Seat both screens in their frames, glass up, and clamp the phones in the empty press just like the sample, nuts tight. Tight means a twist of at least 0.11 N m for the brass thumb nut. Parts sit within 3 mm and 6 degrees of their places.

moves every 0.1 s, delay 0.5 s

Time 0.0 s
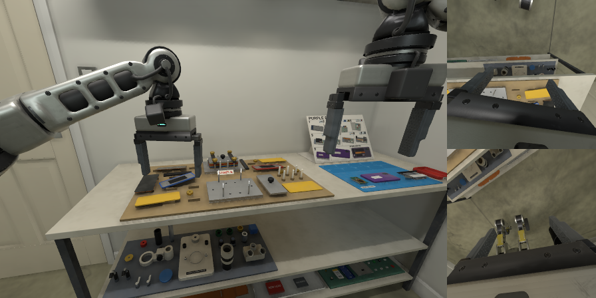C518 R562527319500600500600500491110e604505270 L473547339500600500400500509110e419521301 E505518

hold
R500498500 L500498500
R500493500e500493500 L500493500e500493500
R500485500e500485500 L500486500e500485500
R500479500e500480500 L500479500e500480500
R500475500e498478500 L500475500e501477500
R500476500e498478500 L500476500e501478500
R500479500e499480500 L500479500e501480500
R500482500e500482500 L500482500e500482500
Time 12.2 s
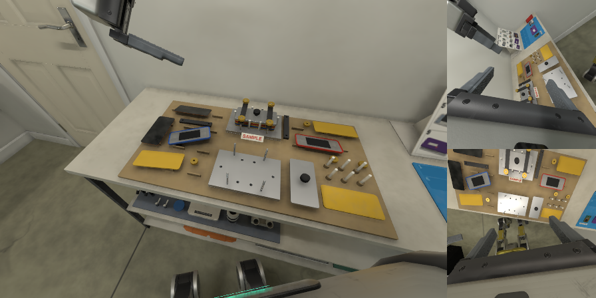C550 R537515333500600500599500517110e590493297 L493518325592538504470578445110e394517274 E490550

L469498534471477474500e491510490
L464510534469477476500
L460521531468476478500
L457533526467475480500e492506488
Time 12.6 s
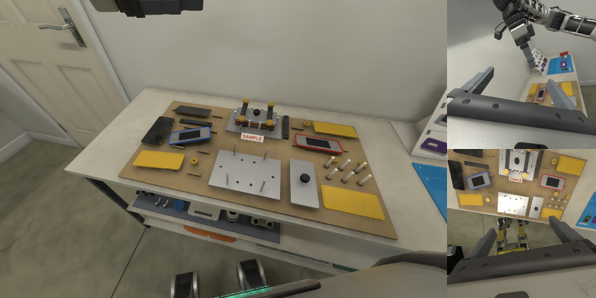C550 R537515333500600500599500517110e590493297 L493504333597499526521557420110e389520270 E490550

L456544519467475482500e492509488
L457555512466476484500e493508489
L458560502465476487500e493507489
L459565491465476489500
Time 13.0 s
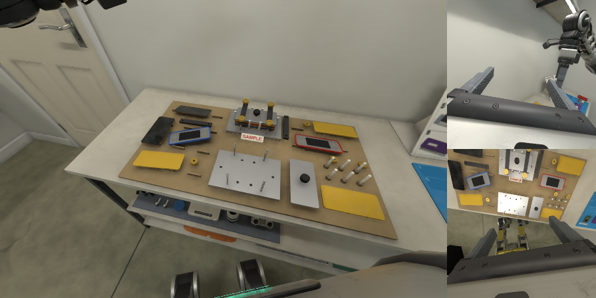C550 R537516333500600500599500517110e590494297 L480503347578484561562503422110e385524265 E490550

L462568480465477492500
L465567470465478494500
L468563461466479496500
L471558455467480499500
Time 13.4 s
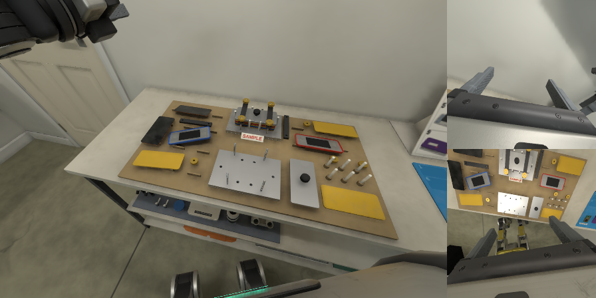C550 R537515333500600500599500517110e590493297 L461521356546505588578450462110e382527260 E490550

L475551453468481500500e498506496
L478541457470482500500e500506500
L483530468471482499500e504503510
L491517484475483498500e508503520
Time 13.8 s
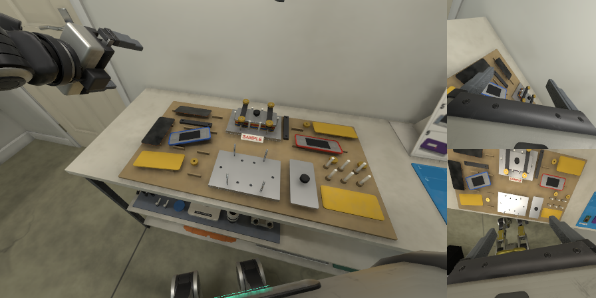C550 R537516333500600500599500517110e590494297 L444551348518549585573435522110e379530254 E490550

L499508497481486497500e512503525
L504503504485489497500e513504526
L506501505487491496500e513505523
L507501504489492496500e511505518
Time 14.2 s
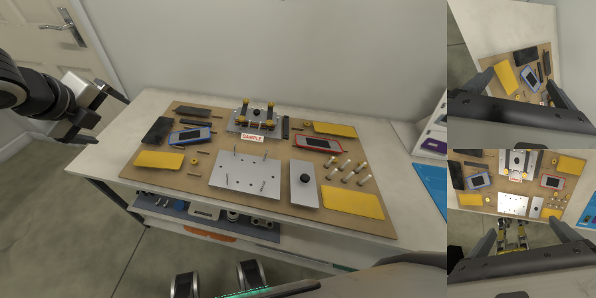C550 R537515333500600500599500517110e590493297 L432573328498583555558456569110e378531251 E490550

L507500502490493497500e510502516
L508499501491494497500e509502513
L507499501493495497500e509503512
L506499501494497498500e506503508
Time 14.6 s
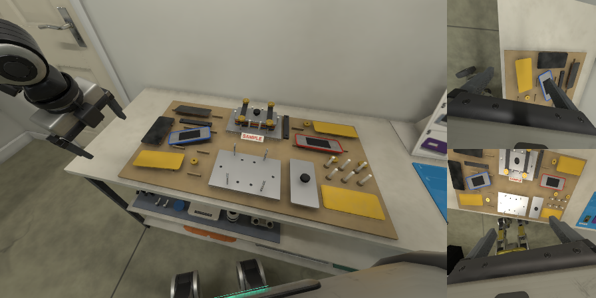C550 R537515333500600500599500517110e590493297 L431578324493597525539479590110e382533261 E490550

L505499500495498498500e506501508
L504500500496498499500e504501505
L502500500e502503502
L501499500e500501500
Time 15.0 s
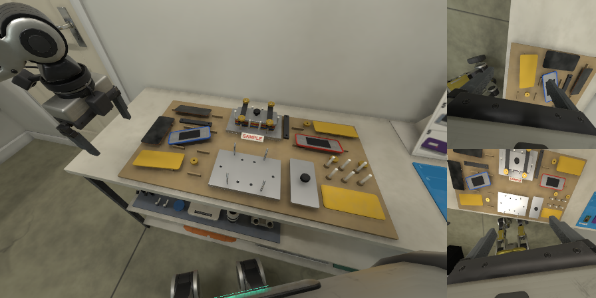C550 R537515333500600500599500517110e590493297 L434578325497600509527493596110e387534268 E490550

hold
hold
hold
hold
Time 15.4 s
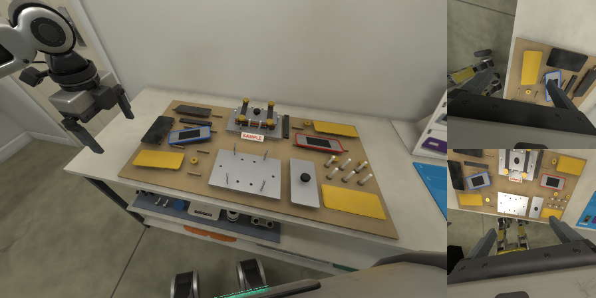C550 R537515333500600500599500517110e590493297 L436578325500600500523500597110e389534271 E490550

R499500500
R497501499499500502500
R494503499499500505500
R491504498498500507500
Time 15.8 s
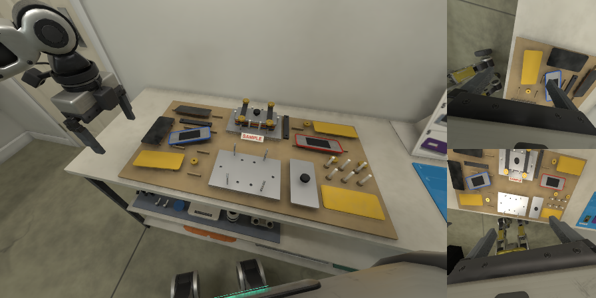C550 R537516333500600500599500517110e590493297 L436578325500600500523500597110e390535272 E490550

R487504496497501510500
R483504495495501512500
R480503494494501515500
R477502492493502518500e508509501
R475499490491503520500
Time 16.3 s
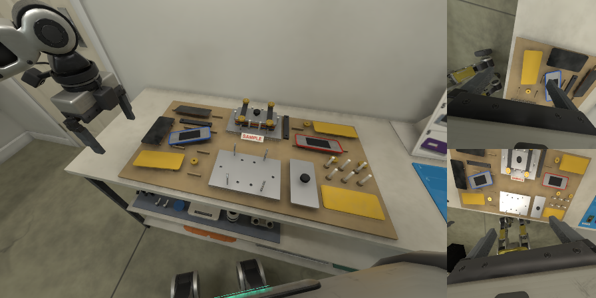C550 R536516333496600499599504517110e591494297 L436578325500600500523500597110e390535272 E490550

R474494489489505522500
R473489488487506523500
R473483488485507525500
R475477489483508527500
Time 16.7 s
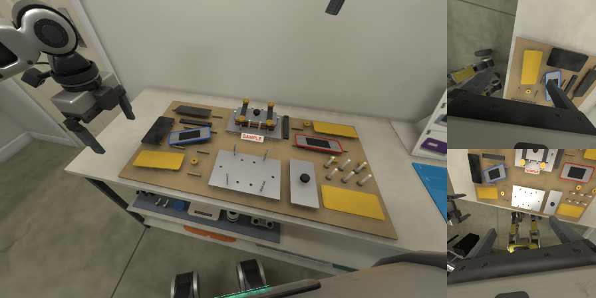C550 R528518331478597492596523514110e593498298 L436578325500600500523500597110e390535272 E490550

R479470491480510528500e515517496
R484464493476511529500
R490458498473512529500
R497454505470513529500
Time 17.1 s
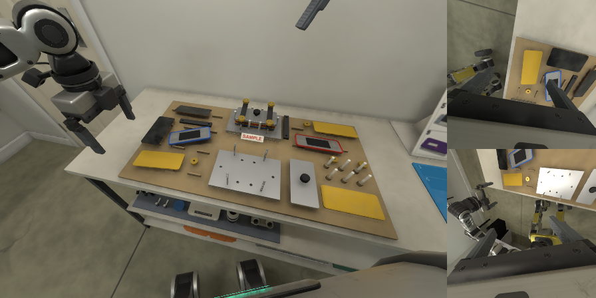C550 R517515326448583480584554502110e597504299 L436578325500600500523500597110e390535272 E490550

R505452512467513529500
R514452519464513528500
R523455528462513528500
R531461535460513528500
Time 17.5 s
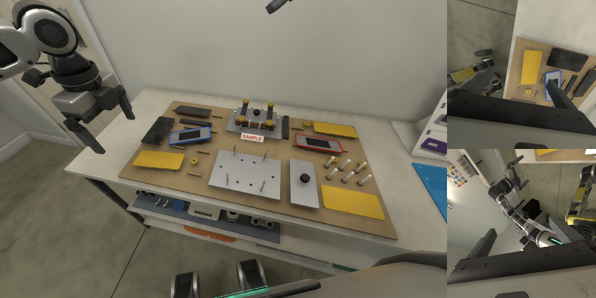C550 R507502321416546471553579470110e603512298 L436578325500600500523500597110e390535272 E490550

R538470541457512527500
R542479545456511525500
R543489547457511524500
R542498545458511523500
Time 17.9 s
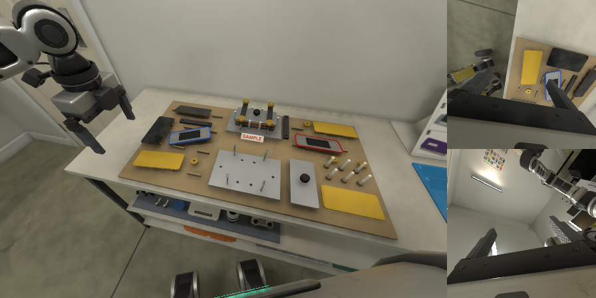C550 R509482326402492481509566425110e609521294 L436578325500600500523500597110e390535272 E490550

R539506542459510521500
R535511537461509520500
R530513531464509518500
R525515526467509516500
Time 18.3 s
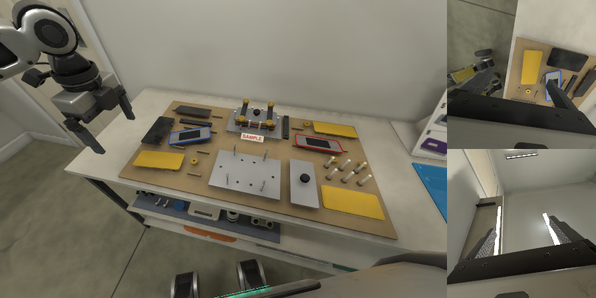C550 R525468344414453518477504403110e616528288 L436578325500600500523500597110e389535272 E490550

R520513519469509515500
R516512513471509514500
R513511507474509513500
R511510502476509512500
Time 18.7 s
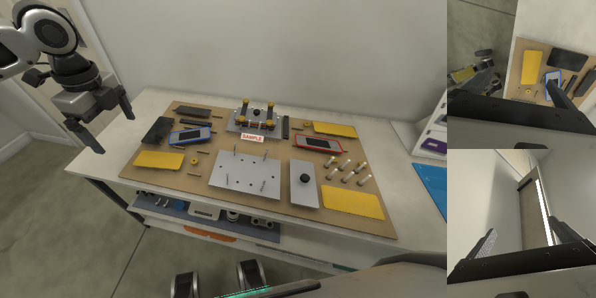C550 R542470362436453561474439425110e620530282 L436578325500600500523500597110e389535272 E490550

R510510497477509511500
R509512494477510509500
R511516492477511508500
R513522490477511508500
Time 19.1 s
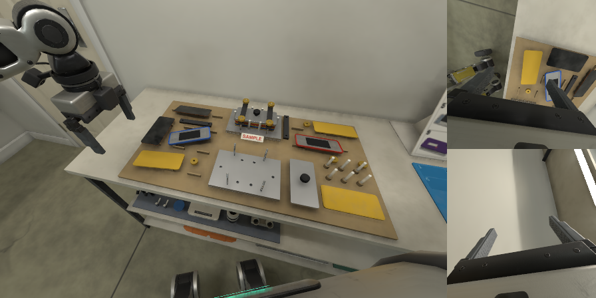C550 R552476371455476586485407467110e620528282 L436578325500600500523500597110e390535272 E490550

R517531489476512508500
R521543489473514507500
R529565489467516507500e504501494
R543598487458519507500e511511486
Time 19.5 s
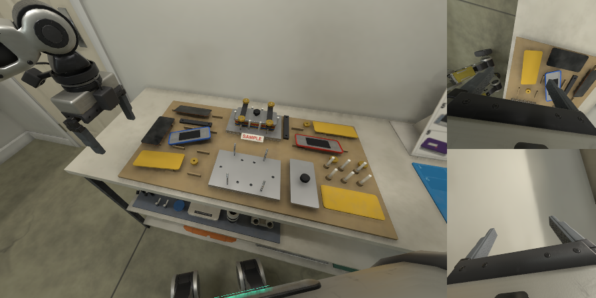C550 R556480371468499595499400499110e618524284 L436578325499600500523500597110e390535272 E490550

R551615481456520507500e515516479
R546608476461517506500
R538590471468514505500
R532575469473513504500
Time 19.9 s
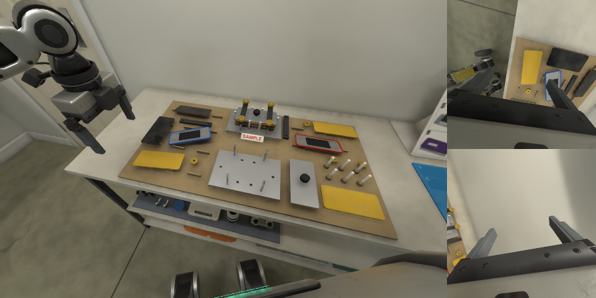C550 R563494365485536592516409538110e617522285 L436578325500600500523500597110e390535272 E490550

R529563468477512503500
R525552468481510503500
R521543469483509503500
R517535471485509502500
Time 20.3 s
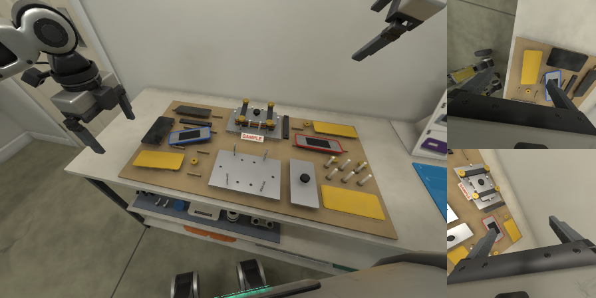C550 R583539357500583556541449576110e623528277 L436578325500600500523500597110e389535272 E490550

R514528475488507502500
R511521479491506501500
R508515484493504501500
R505510490496502501500
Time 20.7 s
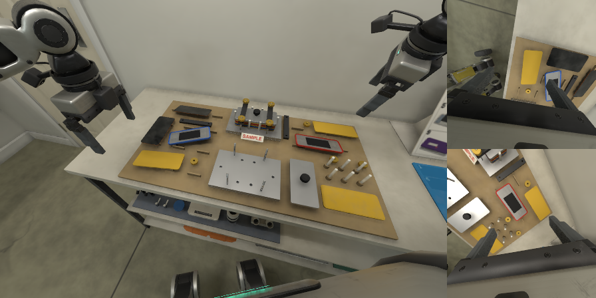C550 R596569343502597523557480580110e627532268 L436578325500600500523500597110e390535272 E490550

R502505495498501500500
hold
hold
hold
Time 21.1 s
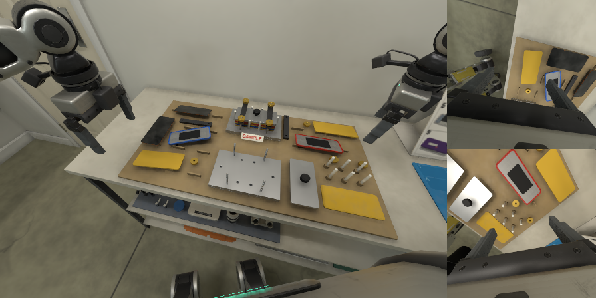C550 R602582332501600504567496574110e629533263 L436578325500600500523500597110e389535272 E490550

R501506500500500500460
R501514500500501500460
R500523501500501500460
R500529501500500500460
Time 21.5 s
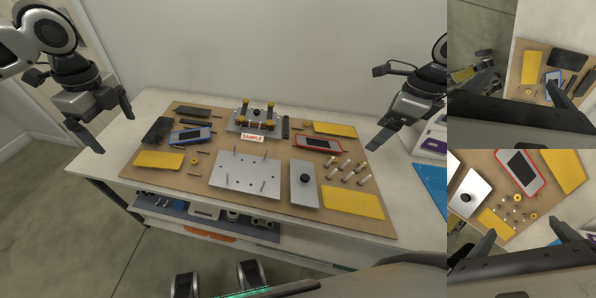C550 R604584329500600500568500573110e629533261 L436578325500600500523500597110e390535272 E490550

R500525500500500500460
R500517500500500500482
R500510500
R500505500
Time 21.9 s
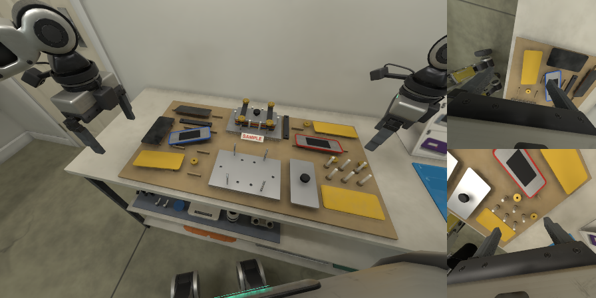C550 R604587329500600500569500573074e629533261 L436578325500600500523500597110e390535272 E490550

hold
hold
hold
hold
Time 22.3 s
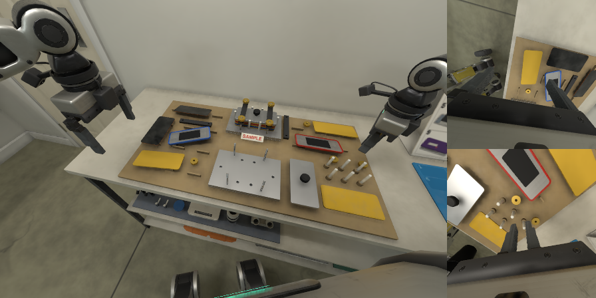C550 R604597329500600500569500573018e629534262 L436578325500600500523500597110e390535272 E490550

hold
R505502496
R509506492
R512516488
R513524488
R509524493501500500500
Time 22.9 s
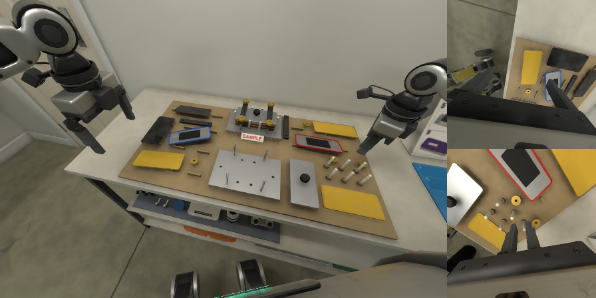C550 R604599329500600500569500573018e629534262 L436578325500600500523500597110e390535272 E490550

R503519498
R500512500
R499506500
hold
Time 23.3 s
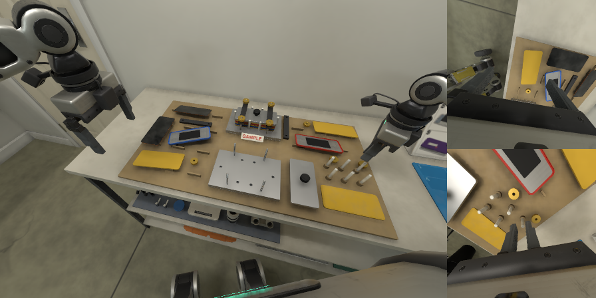C550 R608604325500600499569500573018e629534259 L436578325500600500523500597110e390535272 E490550

hold
R500500500500500500482
hold
hold
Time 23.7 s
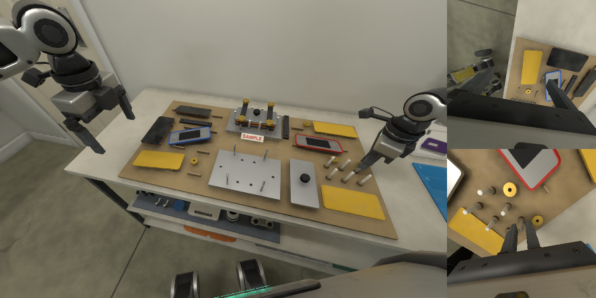C550 R609611324500600500569500573018e630534258 L436578325500600500523500597110e390535272 E490550

hold
hold
hold
R500493500
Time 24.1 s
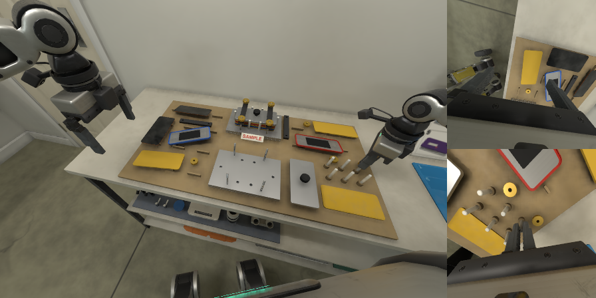C550 R609612324500600500569500573007e630534258 L436578325500600500523500597110e390535272 E490550

R500484500
R500470500
R498460500
R489458500
R476462501
R459477502
R445493502
